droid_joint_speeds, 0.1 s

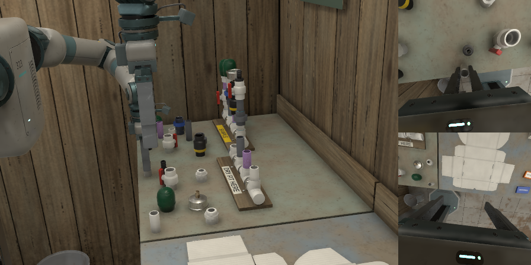R joints -16 134 26 130 127 -67 49, 418 -314 397, 0 0 -100, 0 -100 0, 128. L joints 60 65 -91 136 61 -80 76, 375 304 40, 0 0 -100, 4 -100 0, 25. Torso joints 765. Base. Camera 440 -1114 682, 8 93 -36, 99 -11 -6

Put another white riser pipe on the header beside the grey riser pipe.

[0.00, 0.00, 0.00, 0.00, 0.00, 0.00, 0.00, 0.00, 0.39, 0.04, 0.26, 0.01, 0.58, -0.26, -0.15, 0.88, 0.000, 0.000, 0.000, 0.00]
